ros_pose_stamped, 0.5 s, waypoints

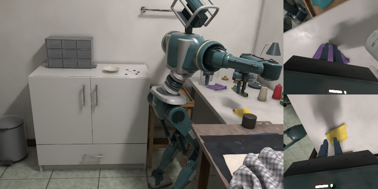R 303 -221 891, 0 -1 -100, 95 -30 0, 19. L 404 259 787, 1 0 -100, 79 62 1, 15. Base. Camera -842 -1400 1416, 36 87 -35, 93 -37 4
right_pose: {position: {x: 0.3033, y: -0.2207, z: 0.8907}, orientation: {x: 0.807, y: 0.591, z: -0.001, w: 0.003}}
right_gripper: {position: 0.0187}
left_pose: {position: {x: 0.4039, y: 0.2593, z: 0.7865}, orientation: {x: 0.436, y: 0.900, z: 0.002, w: 0.003}}
left_gripper: {position: 0.0149}
base: {forward: 0.0000, left: 0.0000, turn_left: 0.000}

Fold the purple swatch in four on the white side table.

right_pose: {position: {x: 0.3036, y: -0.2206, z: 0.8907}, orientation: {x: 0.807, y: 0.591, z: -0.001, w: 0.003}}
left_pose: {position: {x: 0.3959, y: 0.2459, z: 0.7932}, orientation: {x: 0.159, y: 0.987, z: -0.002, w: 0.000}}
left_gripper: {position: 0.0179}
base: {forward: -0.0001, left: 0.0000, turn_left: 0.000}
